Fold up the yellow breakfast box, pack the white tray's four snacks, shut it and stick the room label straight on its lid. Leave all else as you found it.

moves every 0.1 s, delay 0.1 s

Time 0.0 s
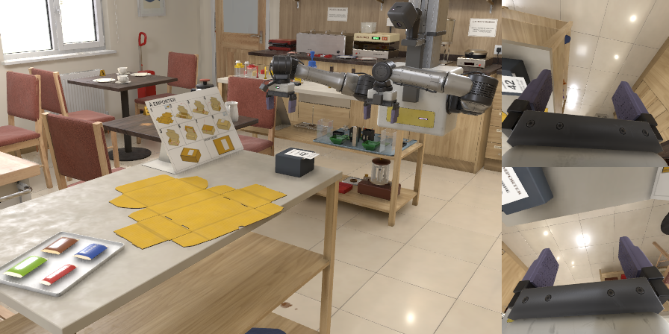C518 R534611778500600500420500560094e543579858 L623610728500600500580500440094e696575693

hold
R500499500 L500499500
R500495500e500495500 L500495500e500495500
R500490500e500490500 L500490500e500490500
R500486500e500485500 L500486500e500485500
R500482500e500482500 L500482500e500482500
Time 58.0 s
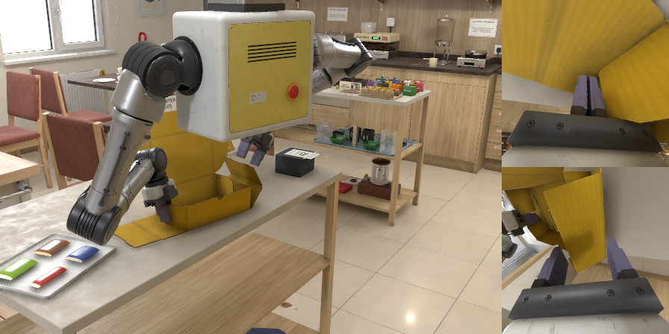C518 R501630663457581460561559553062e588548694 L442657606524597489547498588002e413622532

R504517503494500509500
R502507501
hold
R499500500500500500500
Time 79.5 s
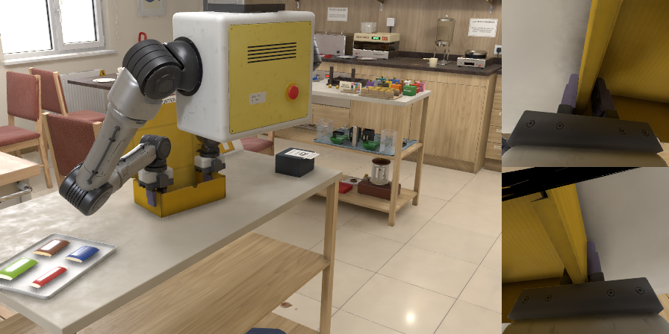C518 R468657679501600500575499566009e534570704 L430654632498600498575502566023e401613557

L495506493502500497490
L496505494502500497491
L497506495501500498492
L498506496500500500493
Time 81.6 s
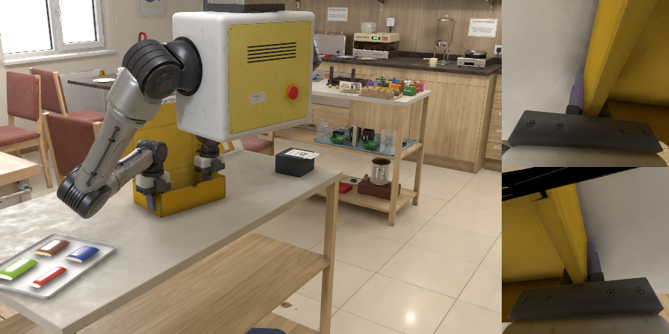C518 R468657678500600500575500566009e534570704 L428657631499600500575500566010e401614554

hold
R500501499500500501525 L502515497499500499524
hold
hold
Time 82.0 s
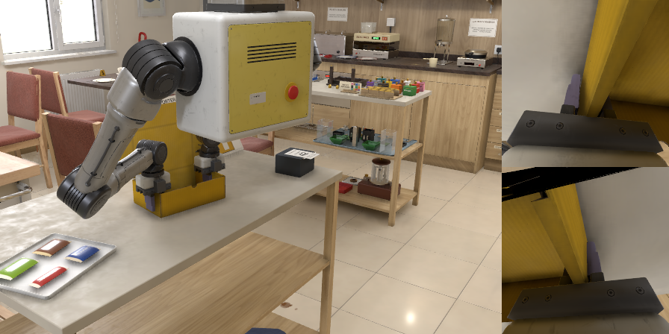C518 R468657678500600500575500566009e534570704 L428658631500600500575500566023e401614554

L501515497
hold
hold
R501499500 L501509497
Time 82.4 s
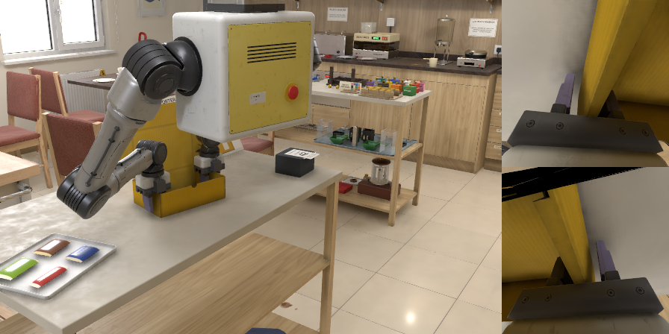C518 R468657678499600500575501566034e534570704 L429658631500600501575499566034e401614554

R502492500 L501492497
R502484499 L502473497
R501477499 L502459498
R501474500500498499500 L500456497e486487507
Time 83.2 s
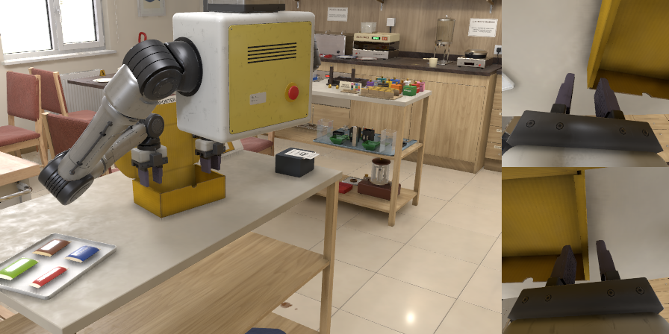C518 R469640677500600500562500578034e537561707 L427634625500600500575500566034e390606556

R513477499500459500500 L471501454499483499540e472478451
R521480500500456500500 L470504451500471499540e485488440
R525484502500453500500 L467505445500463500540e493489430
R527487503500450500500 L464506439499459500532
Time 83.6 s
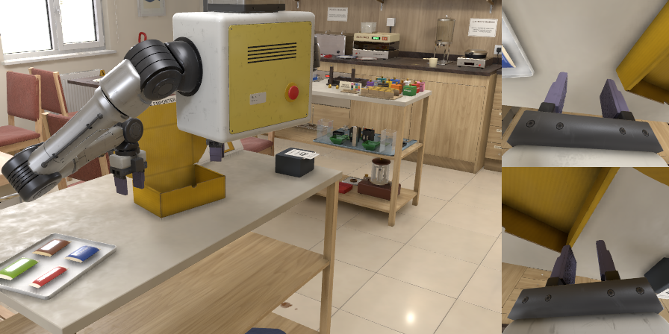C518 R476630677499600500506500600034e543551709 L414634605500600500553500585057e378596536

R528489502500448500500 L463507436499455500500
R529489502500448499466 L465507436500453500500
R528489502500447499500e527485496 L466507437500451500500
R528488502500447500500e528484494 L465508437499451500500
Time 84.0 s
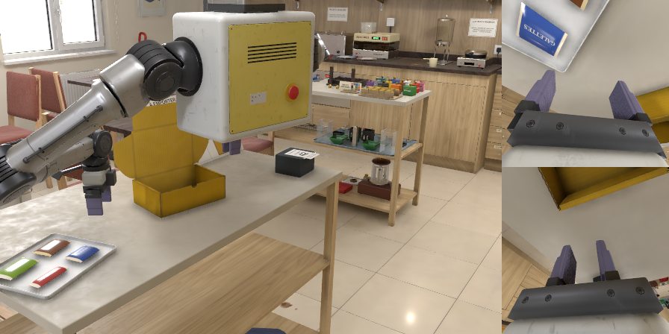C518 R488625678500600500436500577034e555545708 L399636578501600500489500599085e377585504

R528488502500448500500e533488492 L465508437499452500500
R528488502500448500500e536496488 L466507436499454501500
R528489502500450500500 L466507437499457501500
R528489503501453500500e538500483 L467506442500462500500
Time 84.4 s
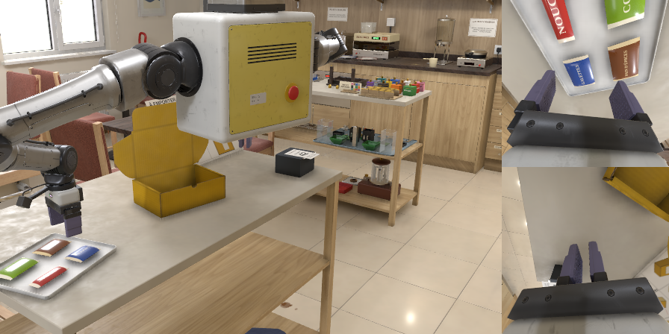C518 R502619679500600499400500503005e573539702 L383640548500600499423501563085e378552478

R526490503501456500500e536500483 L472505450500470500500
R522491502500459500500e531499484 L478503462500480500500
R517493502500463500500 L488502480500490500500
R513495501500470500500
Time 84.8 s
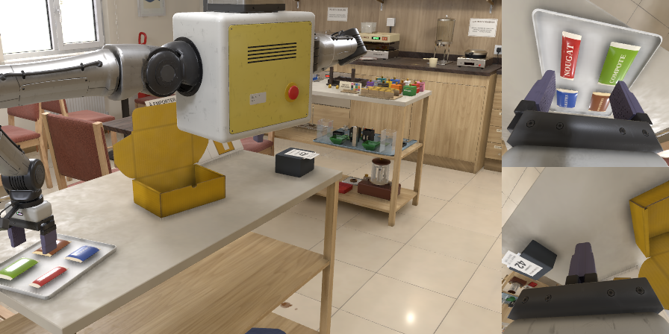C518 R511615680499600500416499446000e586539696 L373641532501600500406501535085e378536476

R507498501500483500500
hold
R499500500
hold
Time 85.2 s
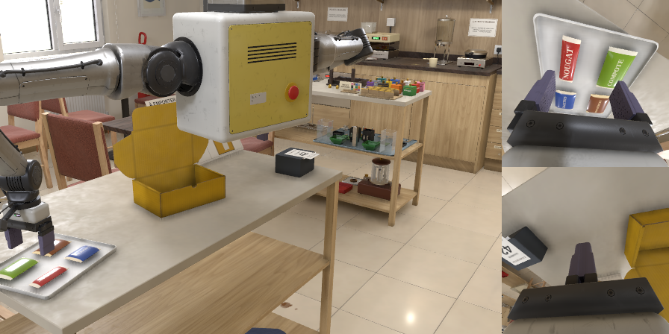C518 R513615680499600499425499434000e588539694 L373641532501600499406501535085e379536476

hold
hold
hold
R499500501
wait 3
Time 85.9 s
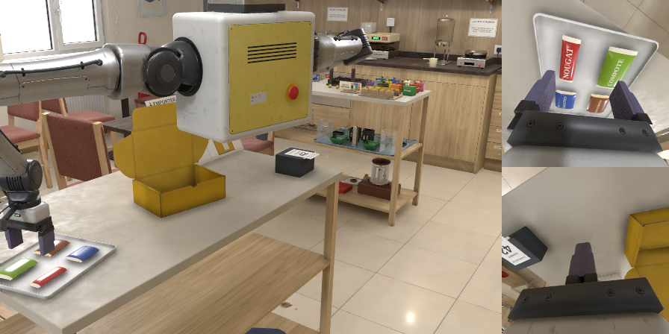C518 R513615680499600499425499434000e588539694 L373641532501600499407501535085e379536476

B500498500
B502488500
B505473500
B508458500
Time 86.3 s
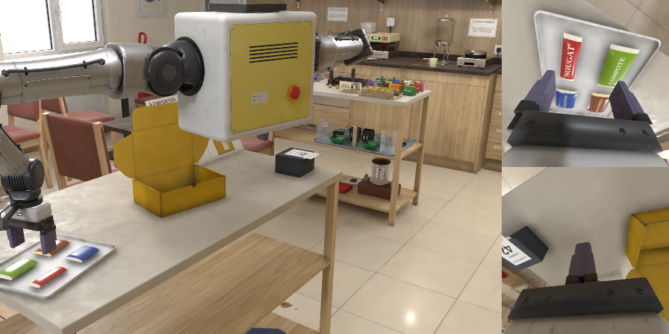C518 R515615684499600499425499434000e591539698 L376641535501600499407501535085e382536480

R502499501 B509449501
B509449501
B508456501
B506470500
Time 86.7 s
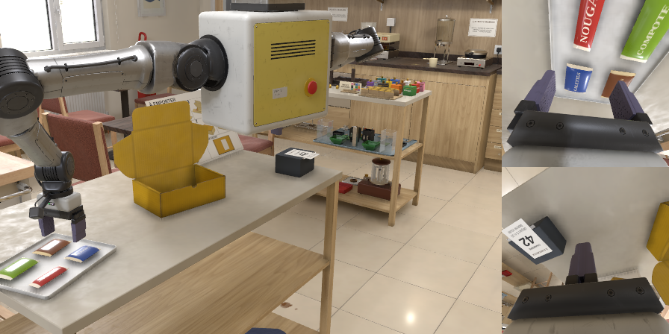C518 R527615700500600500425499434000e601539712 L388642551501600500406501535085e392536493

hold
hold
hold
hold
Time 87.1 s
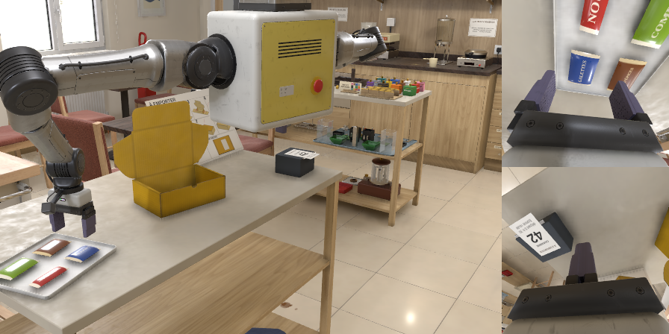C518 R530615704499600499425499434000e605539718 L391641555501600499406501535085e396536499

hold
hold
L504513506500501500497
L508526511501502501500
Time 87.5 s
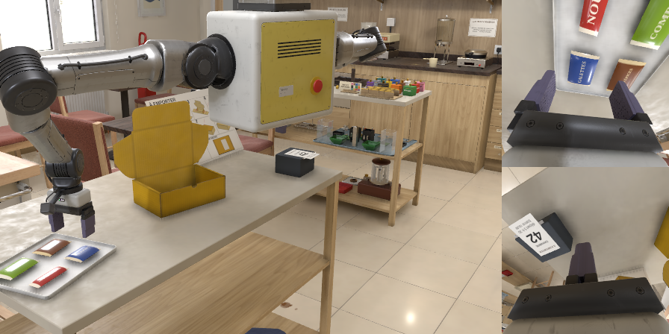C518 R530615704499600499425499434000e605539718 L391642555501600499407501535085e396536499

L510534511501502501500
L506533507500502501500
L503529503
L501523501500500500497
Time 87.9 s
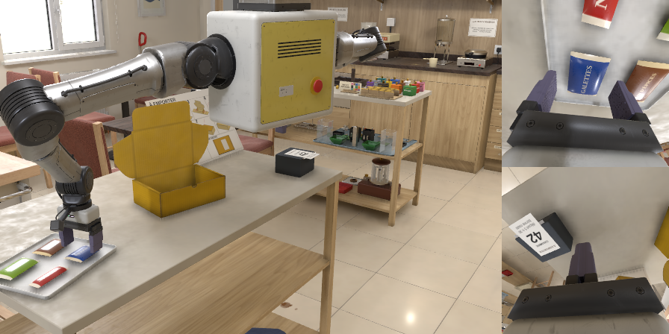C518 R530615704499600499425499434000e605539718 L394656559500600500408500538082e397551499

L500513500
L500504500500500500497
hold
L500499499500500500497
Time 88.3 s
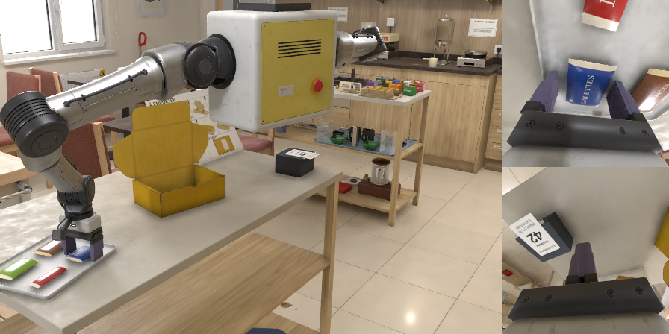C518 R530615704499600499425499434000e605539718 L394660559500600500408500538076e398558500

hold
L500500500500500500497
hold
L500500500500500500497
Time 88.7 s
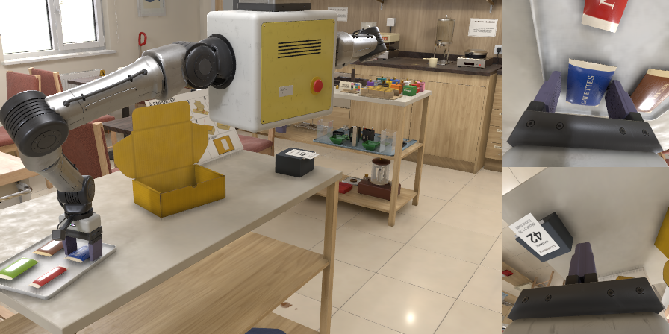C518 R530615704499600499425499434000e605539718 L394660559500600500408500538070e398557500

L500500500
L500500500500500500497
hold
L500500500500500500497
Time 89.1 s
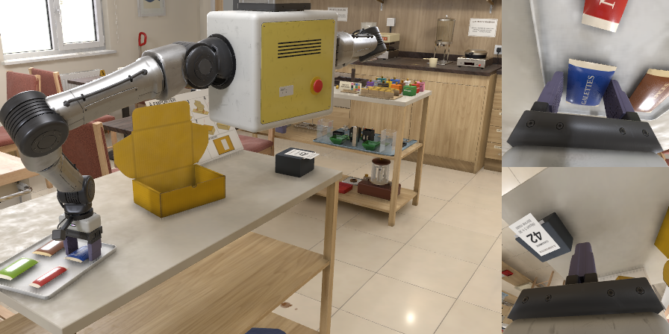C518 R530615704499600499425499434000e605539718 L394660559500600500408500538064e398557500

hold
L500500500500500500497
hold
L500500500500500500497
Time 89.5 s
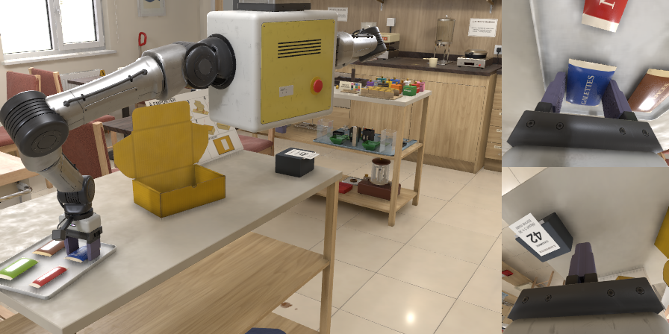C518 R530615704499600499425499434000e605539718 L394660559500600500408500538058e398557500

hold
L500500500500500500497
hold
L500500500500500500497
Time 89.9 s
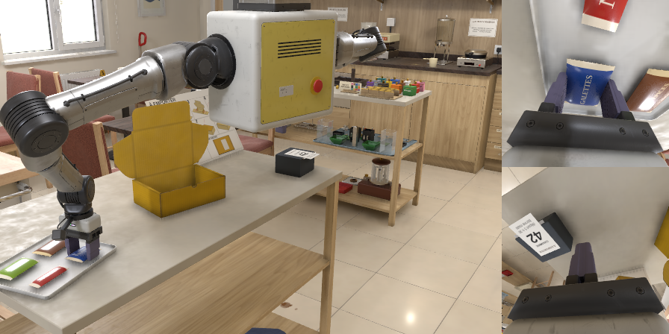C518 R530615704499600499425499434000e605539718 L394660559500600500408500538052e398557500

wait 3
L500482500
L501463502
L504454511500504500500
L511457525500507500500
L519468543500510500500
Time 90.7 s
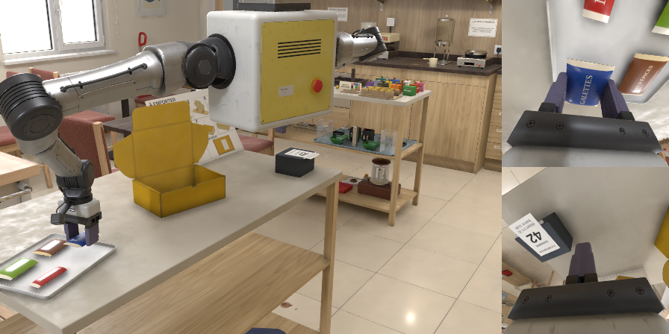C518 R530615704499600499425499434000e605539718 L396645562500600500409500541052e396547500

L525480556500511500500
L529488563500512499500
L529489564500513500500
L530491564500513500500
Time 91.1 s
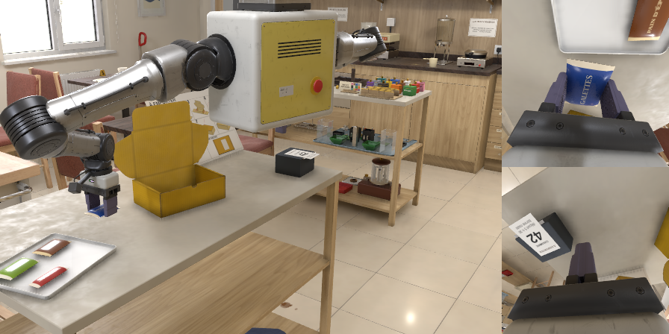C518 R530615704500600499425499434000e605539718 L406637585500600500417500556052e396572510

L532493564500513500500
L533495563500512500500
L536497561500511500500
L538500559500508500500
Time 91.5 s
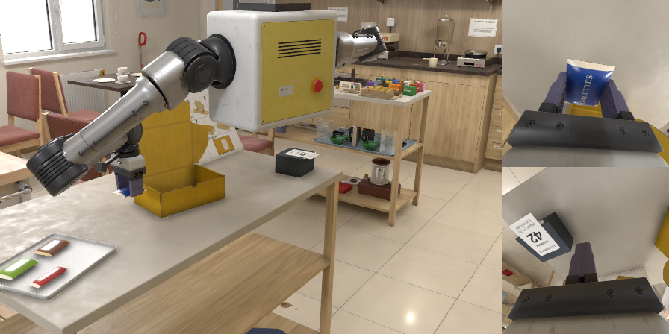C518 R530615704500600500425499434000e605539718 L418634609500600500427500569052e397591530

L540501558500505500500e509525572
L540502558500503500500e505511573
L539502558e506503573
L540503558e509498572
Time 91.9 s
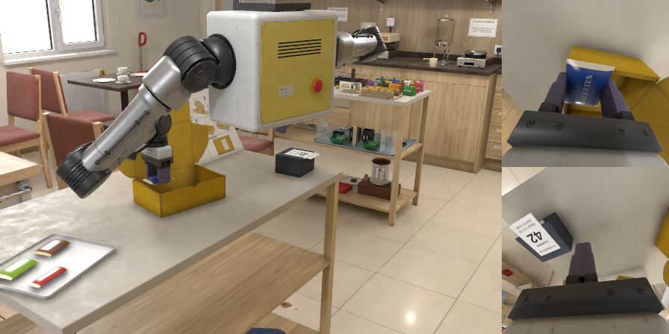C518 R530615704500600500425499434000e605539718 L434634634500600500434500575052e401602561

L539503556e515497566
L532502548
L525501536
L514501519
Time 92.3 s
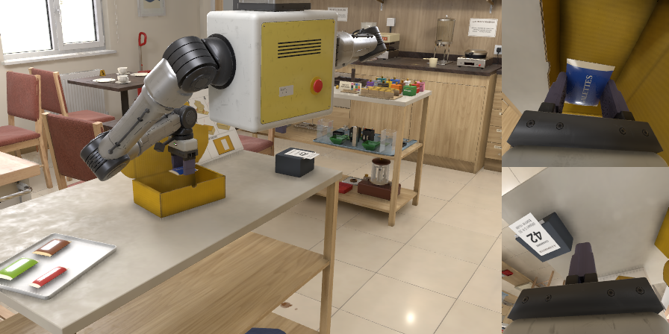C518 R530615704500600500425499434000e605539718 L450635657499600499434500575052e407601589

hold
L500500500
hold
L500502500
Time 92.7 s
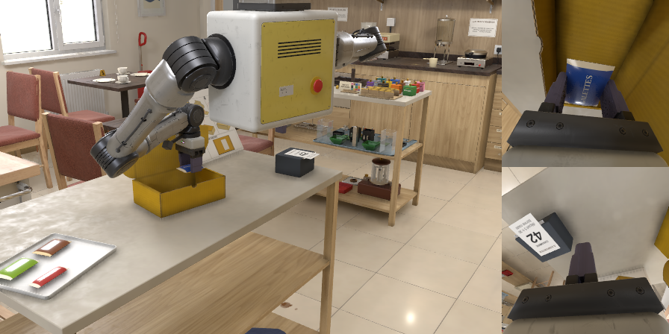C518 R530615704499600499425499434000e605539718 L454636662500600500434500575052e410602594

L499512499
L499524499
L500532500
L500534500
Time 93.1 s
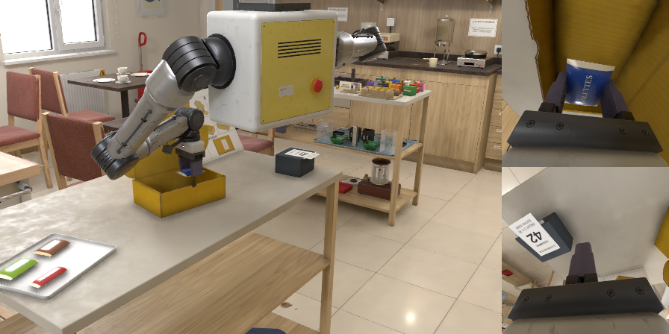C518 R530615704499600499425499434000e605539718 L454641662500600500434500575052e411603593

L500534500
L500533500
L500526500
L500518500
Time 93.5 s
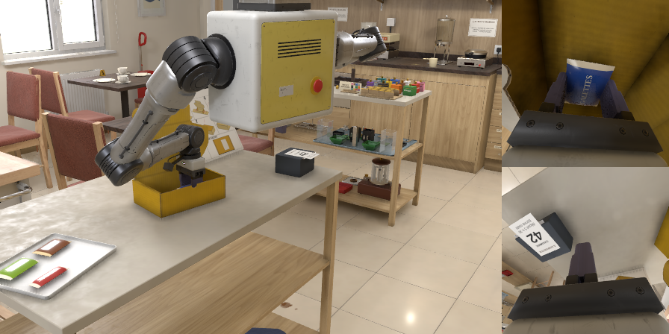C518 R530615704499600499425499434000e605539718 L454655662500600500434500575052e414607591

L500509500
hold
hold
hold
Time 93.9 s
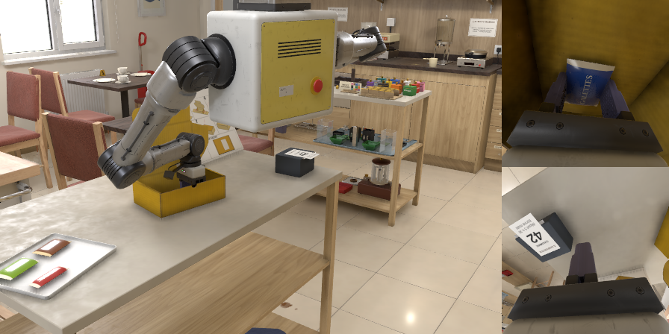C518 R530615704499600499425499434000e605539718 L454660662500600500434500575052e416608590

L499500500500500500517
hold
hold
hold
hold
